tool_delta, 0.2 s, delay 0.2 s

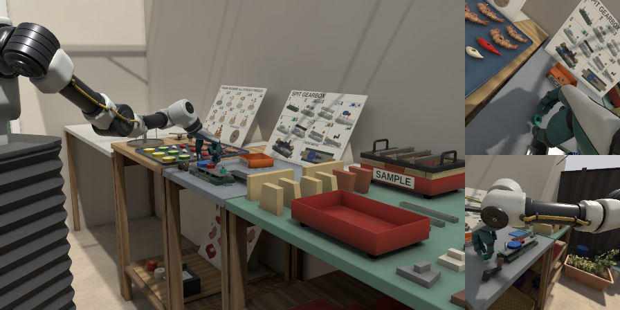R -95 359 1628, 0 100 0, 86 0 51, 31, tips 15 24 124, 24 69 126, 6 70 125, -10 40 66, -21 39 60. Base. Camera 386, 0 20 98, 100 1 0

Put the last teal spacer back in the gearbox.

R500499510500500500482t500509501i500490500m501491501l500500500 B500500500
